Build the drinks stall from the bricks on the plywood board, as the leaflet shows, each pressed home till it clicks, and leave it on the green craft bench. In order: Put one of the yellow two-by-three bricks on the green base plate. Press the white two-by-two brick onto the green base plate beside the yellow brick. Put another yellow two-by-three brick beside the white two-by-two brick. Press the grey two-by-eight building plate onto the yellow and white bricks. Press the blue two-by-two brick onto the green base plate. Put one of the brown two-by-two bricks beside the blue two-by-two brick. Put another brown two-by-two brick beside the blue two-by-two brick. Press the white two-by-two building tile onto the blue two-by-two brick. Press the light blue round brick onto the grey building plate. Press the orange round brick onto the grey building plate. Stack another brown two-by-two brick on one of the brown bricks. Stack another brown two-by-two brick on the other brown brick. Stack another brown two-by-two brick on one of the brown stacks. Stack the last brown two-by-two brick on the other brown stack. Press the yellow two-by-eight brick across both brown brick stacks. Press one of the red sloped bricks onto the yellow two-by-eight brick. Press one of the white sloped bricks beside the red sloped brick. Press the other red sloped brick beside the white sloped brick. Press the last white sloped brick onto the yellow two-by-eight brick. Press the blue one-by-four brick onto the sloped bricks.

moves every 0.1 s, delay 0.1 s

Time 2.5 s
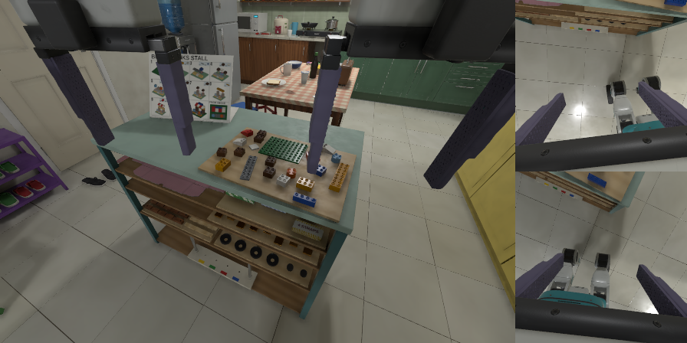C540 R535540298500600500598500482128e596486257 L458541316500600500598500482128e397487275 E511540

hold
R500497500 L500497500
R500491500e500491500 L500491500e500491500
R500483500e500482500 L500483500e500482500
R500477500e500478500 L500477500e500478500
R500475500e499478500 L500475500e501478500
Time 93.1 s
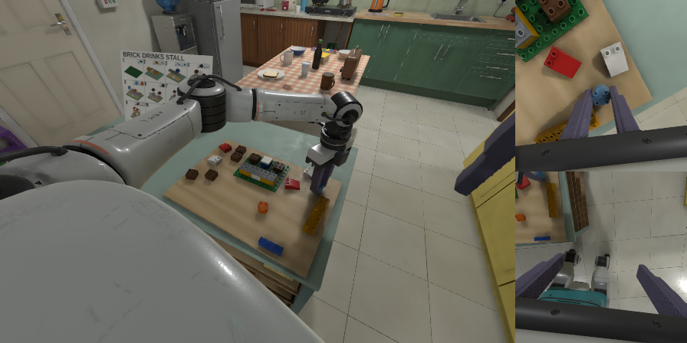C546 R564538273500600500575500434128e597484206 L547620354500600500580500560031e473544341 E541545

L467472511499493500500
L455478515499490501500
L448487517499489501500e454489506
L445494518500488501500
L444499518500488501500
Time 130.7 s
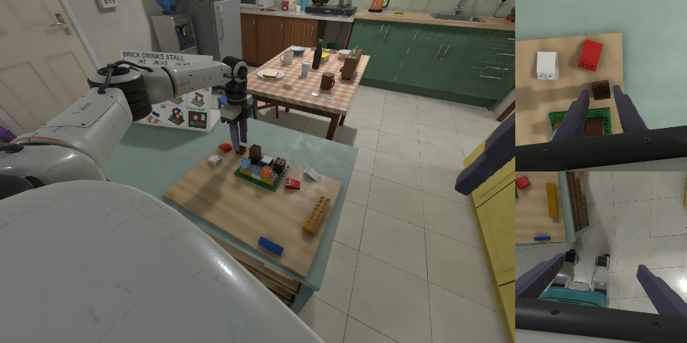C546 R564538273500600500575500434128e597483206 L484617401500600500544500590043e437542343 E541545

hold
L500503500
L500507500
L500510500
L500511500
L500509500
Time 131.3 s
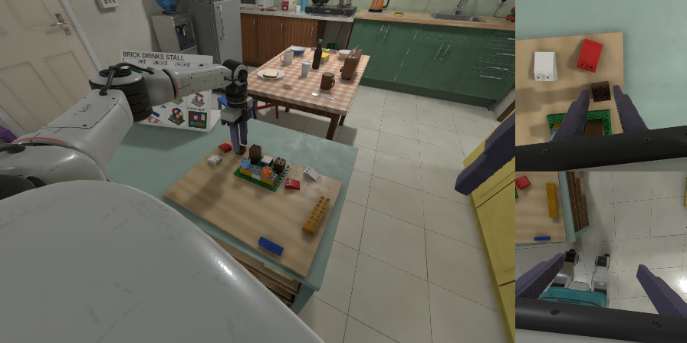C546 R564538273500600500575500434128e597483206 L484620401500600500544500590043e437543343 E541545

L500506500500499500500
L500503500
hold
hold
L500500500500500500477
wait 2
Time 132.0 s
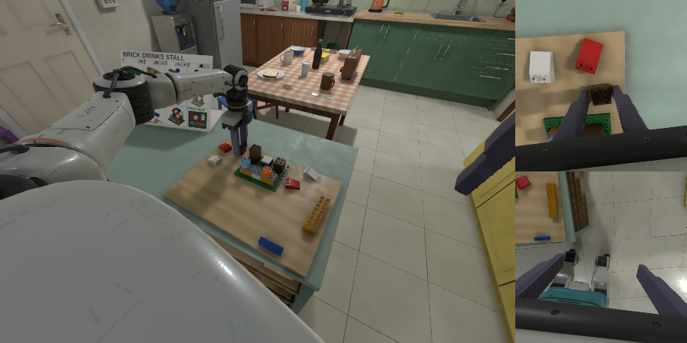C546 R564538273500600500575500434128e597483206 L484623401500600500543500590043e438544343 E541545

hold
hold
hold
L500499500
L500494500
L500487500
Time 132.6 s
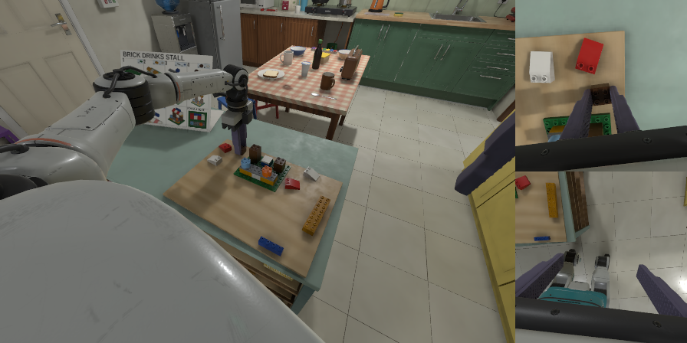C546 R564538273500600500575500434128e597483206 L484622401500600500543500590031e438544343 E541545

L500474500
L501464500
L505463497
L511469492
L522481484499501501500
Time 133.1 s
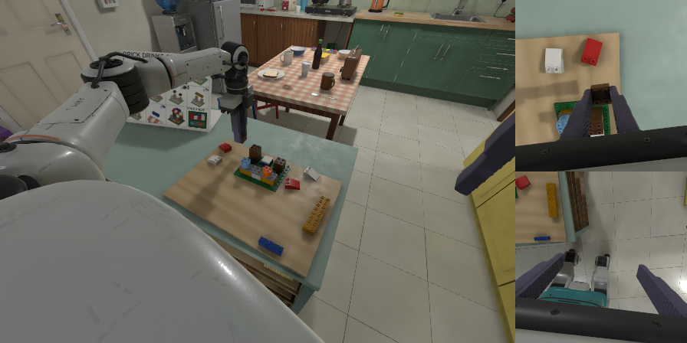C546 R564538273500600500575500434128e597483206 L486605400500600500543499590031e436538343 E541545

L534493476499502500500e510495503
L543499470500502500500e513496502
L547500467500502500500
L547503467
L543507469499502500500
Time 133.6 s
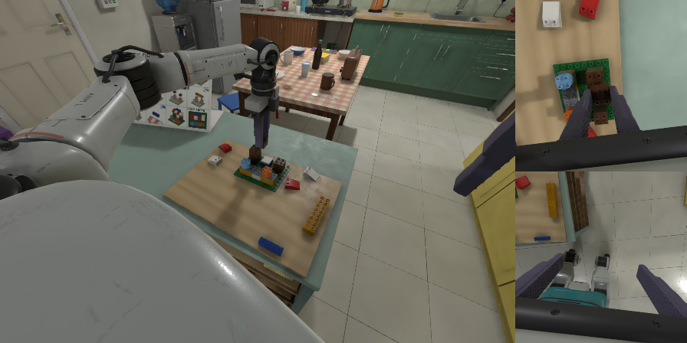C546 R564538273500600500575500434128e597484206 L508604384499600500546500589031e445537344 E541545

L532510477
L521512485500501499500
L510511492
L503507498
L501503500
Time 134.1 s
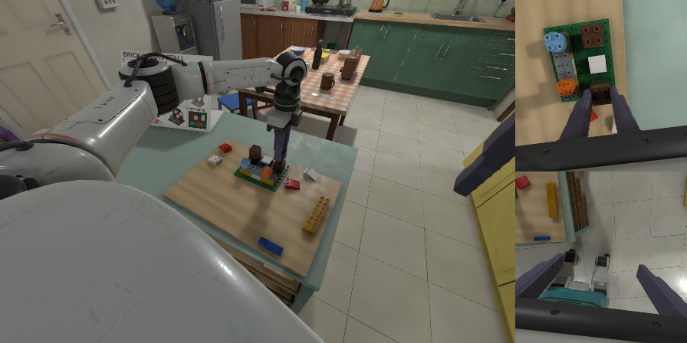C546 R564538273500600500575500434128e597484206 L519609377500600500548500588031e451539345 E541545

hold
hold
hold
L499503499
L499505499
L500504500
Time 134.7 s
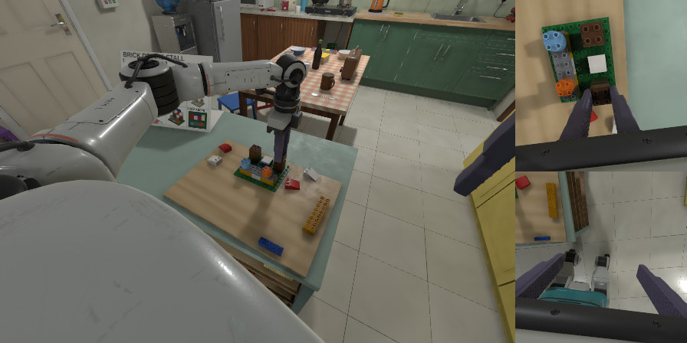C546 R564538273500600500575500434128e597484206 L519610376500600500548500588031e451539345 E541545

L501502501
L500501500
L499501500
L499504500
L500507500
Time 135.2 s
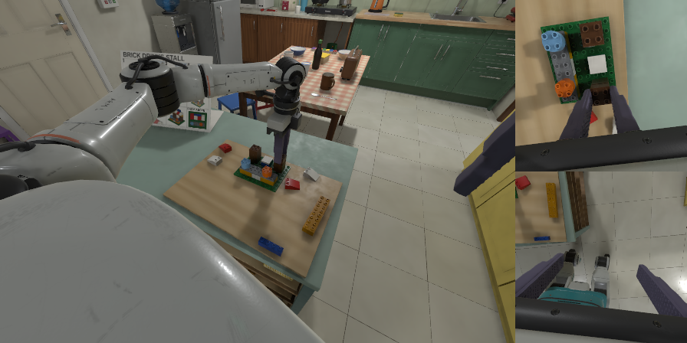C546 R564538273500600500575500434128e597484206 L519611377500600500548500588031e451540345 E541545

L500509500
L500512500
hold
hold
L499505500
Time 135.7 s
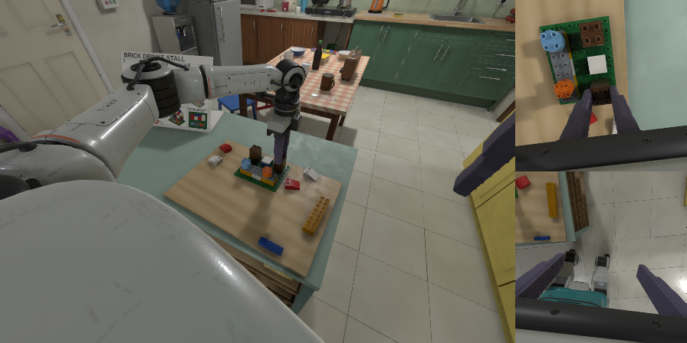C545 R564538273500600500575500434128e597484206 L519612377500600500548500588031e451540345 E541545

L499502500
L500501500
hold
hold
L500501500500500500512
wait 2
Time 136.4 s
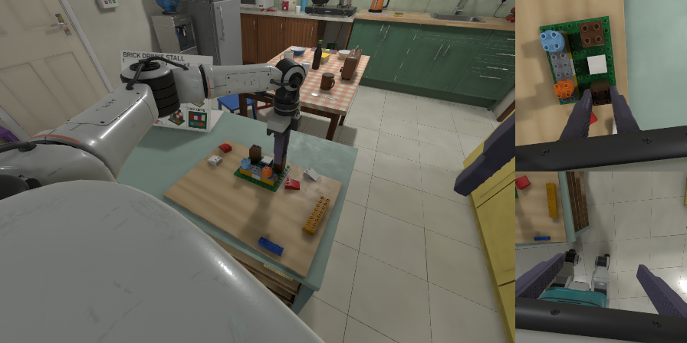C546 R564538273500600500575500434128e597484206 L519612377500600500548500588031e451540345 E541545

hold
L500500500
hold
L500497500
L500494500
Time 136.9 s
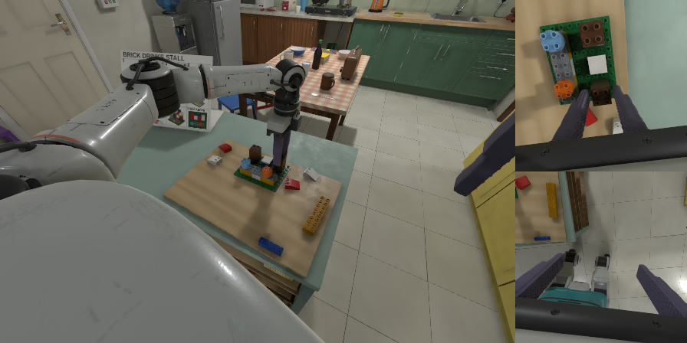C546 R564538273500600500575500434128e597484206 L519612376500600500548500588043e451540345 E541545

L500489500
L500485500
L501487498500498500500
L503492493500494500500
L508497483500485500500
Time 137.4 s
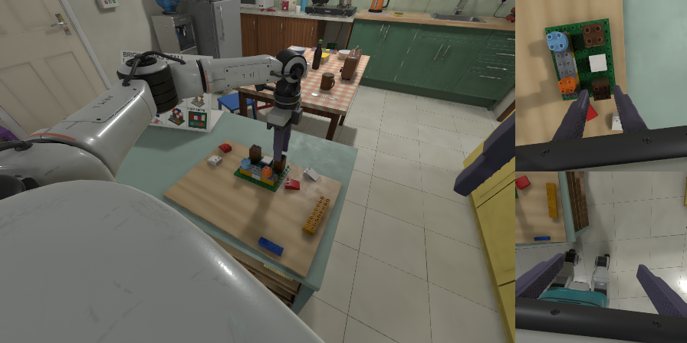C546 R564538273500600500575500434128e597484206 L519607376500600500547500588043e451538345 E541545

L515500471500474500500
L520502461500464500500e509498501
L523504454499458500500
L525508451499454500500
L526512450500453500500
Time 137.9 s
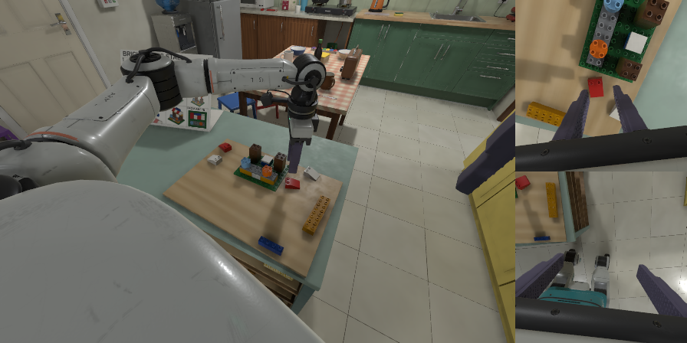C546 R564537273500600500575500434128e596483206 L527606359500600500496500600043e454537345 E541545

L525515451500455500500
L523515453499457500500
L519515462499463500500
L514514473500474499500
L508512484500485499500
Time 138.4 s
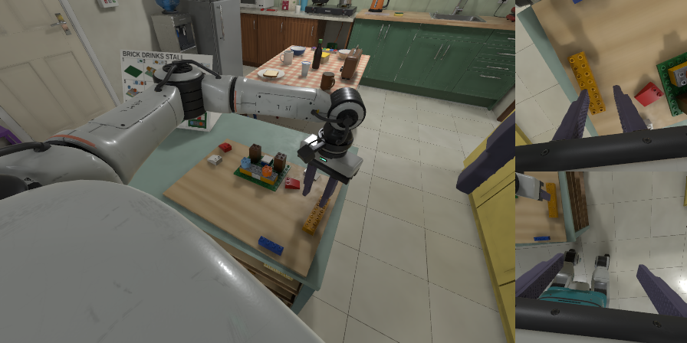C546 R564537273500600500575500434128e596483206 L541614333500600500422500563043e468542343 E541545

L503507493500493500500
L501504498
hold
hold
hold
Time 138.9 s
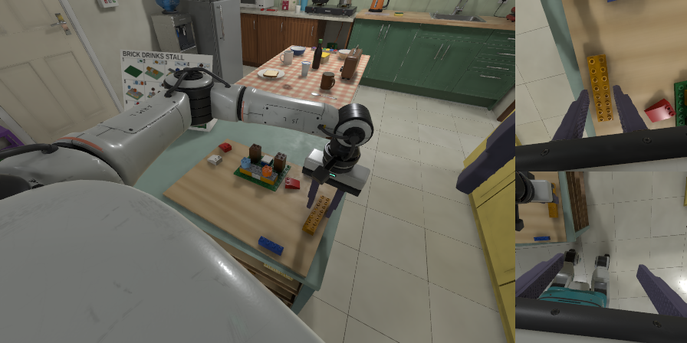C546 R564537273500600500575500434128e596483206 L542617330500600500416500555043e469543342 E541545

L499503500
L500507500
L500511500
L500511500
L500509501
L500506501
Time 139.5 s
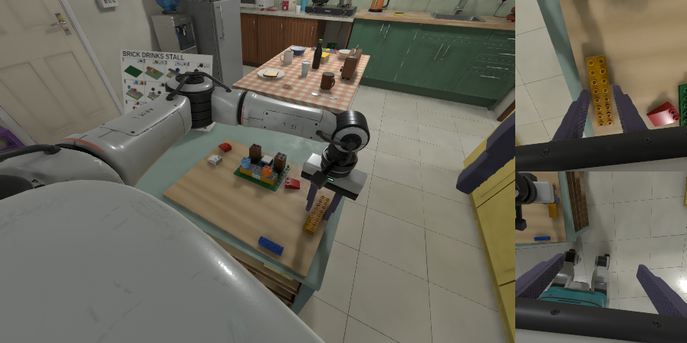C546 R564537273500600500575500434128e596483206 L542621330500600500417500555043e469545342 E541545

L500503500
hold
hold
L500500500500500500477
hold
hold
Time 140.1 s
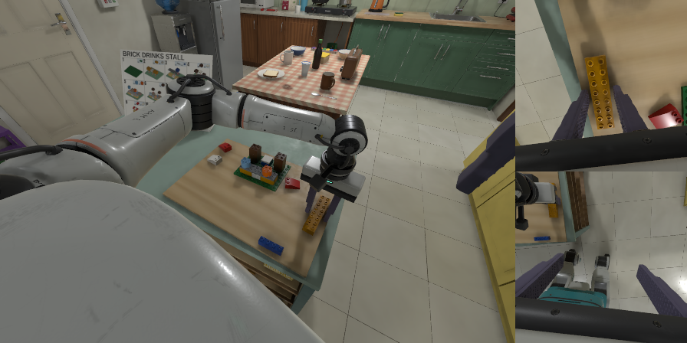C546 R564537273500600500575500434128e596483206 L542623330500600500417500555043e469546342 E541545

hold
L500499500
L500496501500501500500
L498491503500503500500
L492483512500510500500
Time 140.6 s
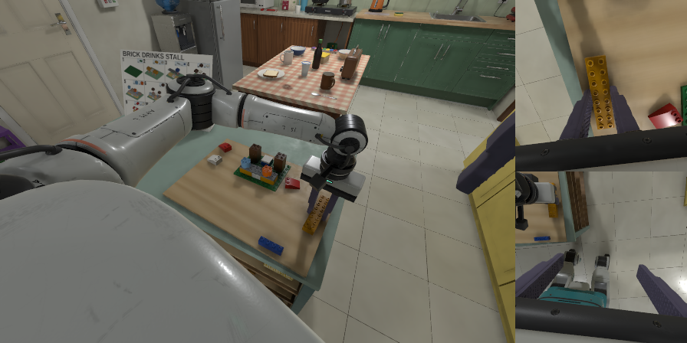C546 R564537273500600500575500434128e596483206 L542621330500600500417500556031e468545342 E541545

L485475523500518500500
L477470535499528500500
L472469543499536500500
L469470548500540500500
L467475550500541501500e473486502
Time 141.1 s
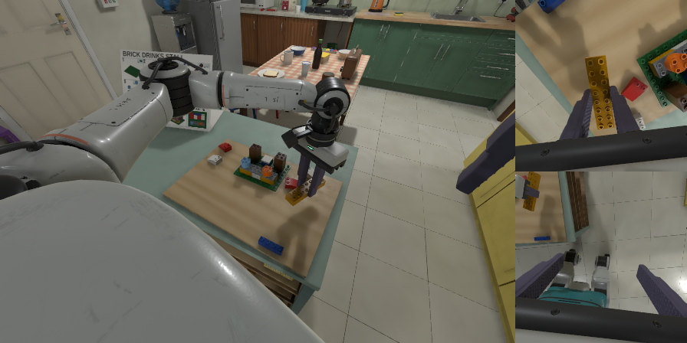C546 R564537273500600500575500434128e597483206 L531607347501600500453501588031e454537345 E541545

L467485550500541501500e478491500
L468494550501541500500e480496499
L469501548501540500500e484500499
L472504544501537500500
L479506533501528500500
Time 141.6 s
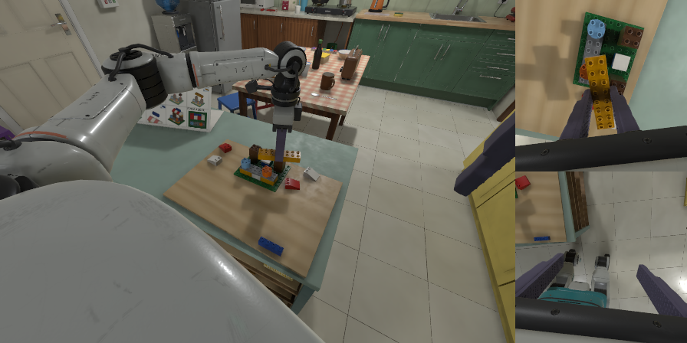C546 R564538273500600500575500434128e597484206 L515602372500600499519501598031e445536344 E541545

L486506522501519500500
L493505511501510501500
L498503504
L500501500500501500500
hold
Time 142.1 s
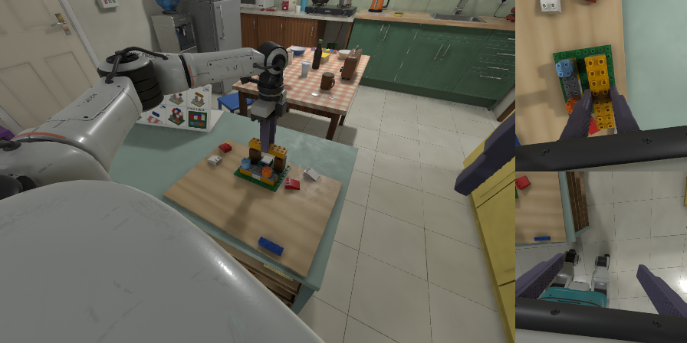C546 R564538273500600500575500434128e597483206 L508605382500600500548500588031e444537344 E541545

hold
hold
L501503500
L501506500
hold
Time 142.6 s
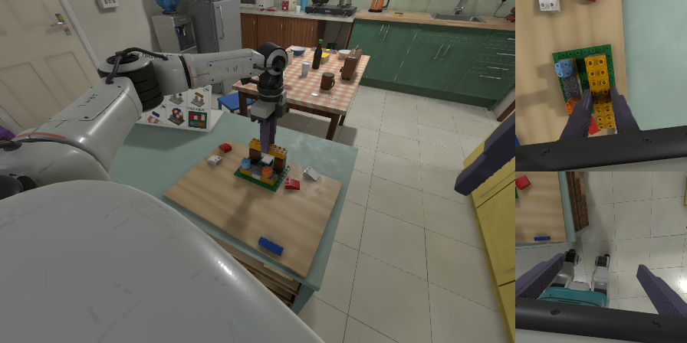C546 R564538273500600500575500434128e597484206 L508606382500600500549500587031e443537344 E541545

L501502501
L500501501
L499502500
L499505500
L500509500
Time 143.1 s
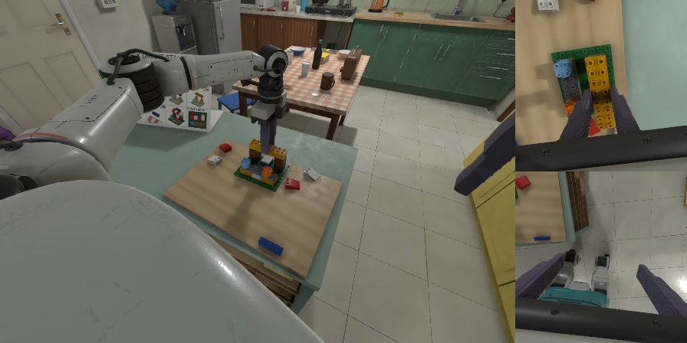C546 R564538273500600500575500434128e597484206 L509606383500600500549500587031e444538344 E541545

L500512500
L500515500
L499516500
L499512500
L499507500
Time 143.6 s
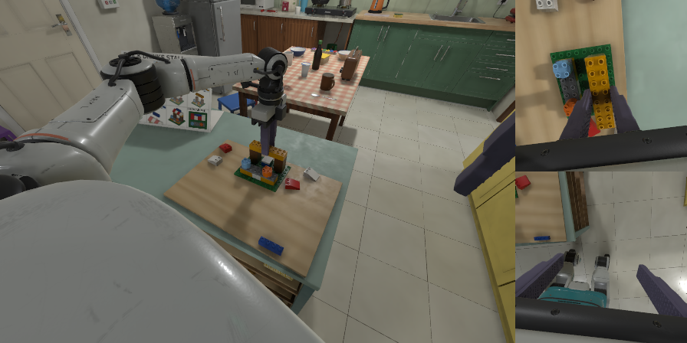C545 R564538273500600500575500434128e597484207 L509607383501600500549499587031e444538345 E541545

L499502500
L499501500
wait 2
L500500500
L500500500500500501511
hold
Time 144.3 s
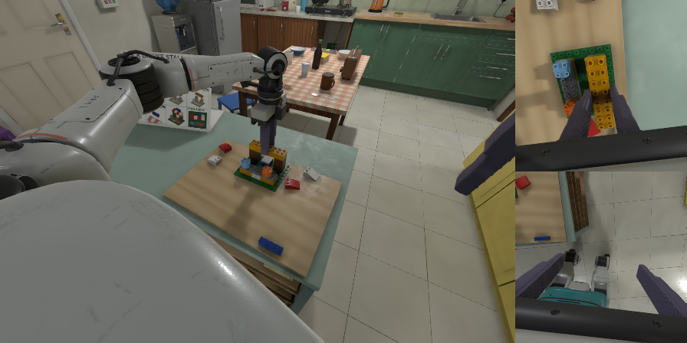C546 R564538273500600500575500434128e597483206 L509607382500600500549500587031e444538344 E541545

hold
hold
hold
L500496500
L500491500
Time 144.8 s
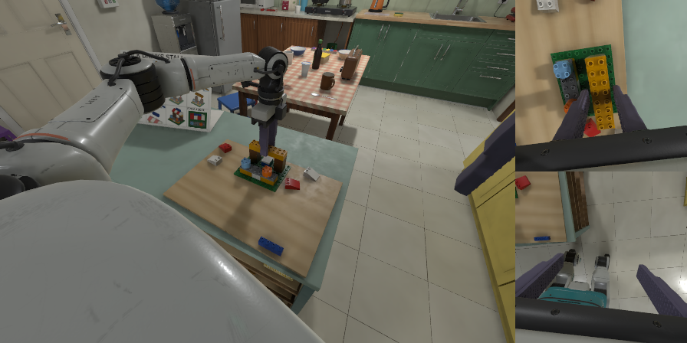C546 R564538273500600500575500434128e597483206 L508607382500600500549500587042e444538344 E541545

L500486500
L501485499500499500500
L503489496500498500500
L506495492500496500500
L512499484500492500500
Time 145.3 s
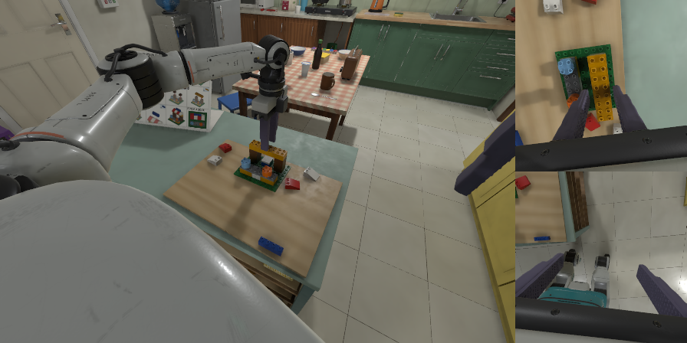C546 R564538273500600500575500434128e597484206 L509601381500600500547500588042e444536344 E541545

L519500476500488500500
L523500469500484500500
L525500466499483500500
L524501468499484500500e514496500
L521503472500486500500e512496500
